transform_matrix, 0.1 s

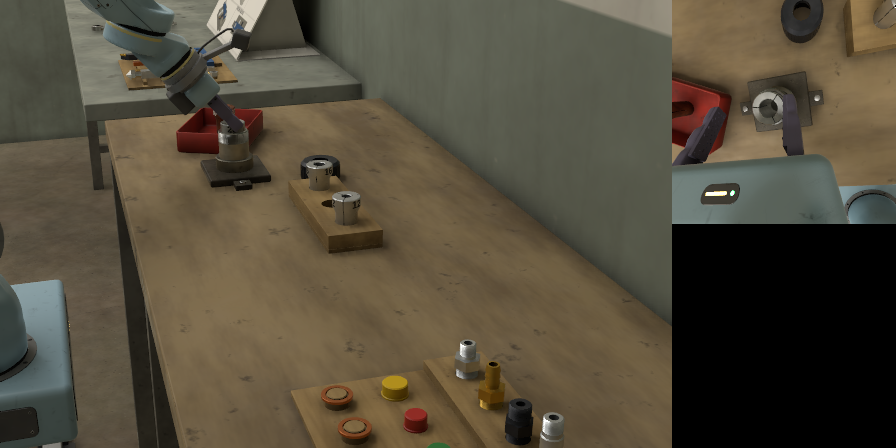R 447 189 88, 64 -1 -77, 1 -100 2, 72. Camera 202 -1179 489, 26 89 -38, 96 -28 -1
matrix: 0.768 0.005 0.640 0.447 0.014 -1.000 -0.009 0.189 0.640 0.016 -0.768 0.088; gripper: 0.072

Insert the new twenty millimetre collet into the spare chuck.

matrix: 0.769 0.006 0.640 0.448 0.014 -1.000 -0.008 0.188 0.640 0.015 -0.769 0.088; gripper: 0.071
